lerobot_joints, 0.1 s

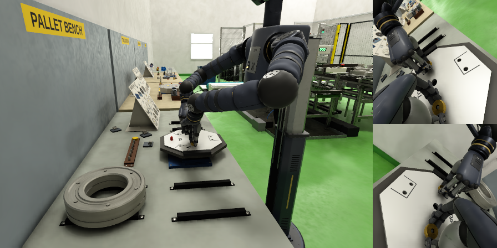R joints 56 32 -82 106 71 -52 -20, 409 11 80, 0 0 -100, 3 100 0, 23, tips 15 27 124, 24 65 125, 6 65 126, -10 42 56, -22 42 51. L joints 59 59 -88 114 86 -43 -36, 403 150 81, 1 1 -100, -13 99 1, 22, tips 16 -26 124, 24 -64 126, 6 -64 125, -10 -41 57, -22 -41 52. Torso joints 810. Base. Camera 496 1029 463, -6 -94 -32, -100 7 0
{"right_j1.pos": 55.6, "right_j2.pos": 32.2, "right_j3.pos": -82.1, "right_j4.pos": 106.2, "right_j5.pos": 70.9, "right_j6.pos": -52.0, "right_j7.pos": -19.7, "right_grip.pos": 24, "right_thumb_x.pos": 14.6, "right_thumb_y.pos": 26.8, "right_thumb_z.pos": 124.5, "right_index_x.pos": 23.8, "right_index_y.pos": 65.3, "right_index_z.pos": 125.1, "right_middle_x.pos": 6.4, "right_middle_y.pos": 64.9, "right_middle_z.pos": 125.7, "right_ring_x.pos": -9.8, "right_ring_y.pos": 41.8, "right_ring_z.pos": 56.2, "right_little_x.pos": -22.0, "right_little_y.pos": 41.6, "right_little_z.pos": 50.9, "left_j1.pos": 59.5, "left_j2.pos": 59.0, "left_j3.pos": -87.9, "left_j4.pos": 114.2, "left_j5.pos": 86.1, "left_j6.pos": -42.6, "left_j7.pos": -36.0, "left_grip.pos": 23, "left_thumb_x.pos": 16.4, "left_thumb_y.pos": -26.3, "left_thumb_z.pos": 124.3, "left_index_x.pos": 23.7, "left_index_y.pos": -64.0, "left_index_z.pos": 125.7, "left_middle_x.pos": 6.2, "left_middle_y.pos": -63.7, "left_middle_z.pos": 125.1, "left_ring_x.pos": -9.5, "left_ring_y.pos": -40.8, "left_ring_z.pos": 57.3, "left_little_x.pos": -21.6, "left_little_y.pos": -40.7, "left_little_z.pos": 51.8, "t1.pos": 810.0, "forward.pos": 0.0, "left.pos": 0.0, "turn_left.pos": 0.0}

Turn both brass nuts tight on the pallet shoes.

{"right_j1.pos": 49.4, "right_j2.pos": 32.7, "right_j3.pos": -78.6, "right_j4.pos": 112.8, "right_j5.pos": 48.5, "right_j6.pos": -55.6, "right_j7.pos": 9.9, "right_grip.pos": 8, "right_thumb_x.pos": 16.6, "right_thumb_y.pos": 43.3, "right_thumb_z.pos": 120.0, "right_index_x.pos": 22.9, "right_index_y.pos": 59.7, "right_index_z.pos": 124.1, "right_middle_x.pos": 5.4, "right_middle_y.pos": 56.5, "right_middle_z.pos": 122.2, "right_ring_x.pos": -9.9, "right_ring_y.pos": 42.8, "right_ring_z.pos": 55.8, "right_little_x.pos": -21.5, "right_little_y.pos": 41.0, "right_little_z.pos": 51.3, "left_j1.pos": 61.2, "left_j2.pos": 54.0, "left_j3.pos": -86.8, "left_j4.pos": 106.0, "left_j5.pos": 101.8, "left_j6.pos": -54.6, "left_j7.pos": -64.3, "left_grip.pos": 8, "left_thumb_x.pos": 15.6, "left_thumb_y.pos": -40.7, "left_thumb_z.pos": 120.9, "left_index_x.pos": 22.4, "left_index_y.pos": -56.3, "left_index_z.pos": 123.5, "left_middle_x.pos": 6.0, "left_middle_y.pos": -55.9, "left_middle_z.pos": 122.1, "left_ring_x.pos": -10.6, "left_ring_y.pos": -41.6, "left_ring_z.pos": 56.8, "left_little_x.pos": -21.3, "left_little_y.pos": -40.7, "left_little_z.pos": 51.6, "t1.pos": 810.6, "forward.pos": 0.1, "left.pos": 0.0, "turn_left.pos": 0.0}
